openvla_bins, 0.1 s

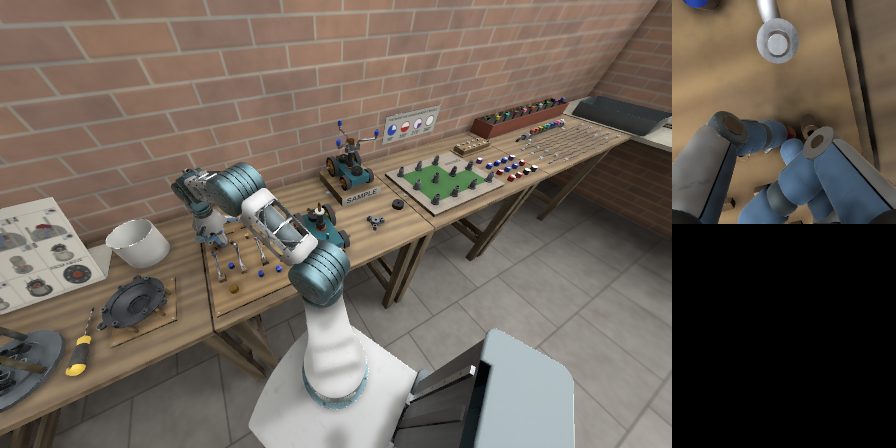R -445 73 870, 0 69 72, -80 -43 41, 0, tips 0 -10 156, -23 0 98, 0 10 155, -126 0 136. Base. Head -54 46. Camera 1560, 0 -69 -72

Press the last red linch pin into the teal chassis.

126 127 128 128 115 115 8 128 125 130 128 128 128 128 131 130 128 128 128 128 128 128 128 128
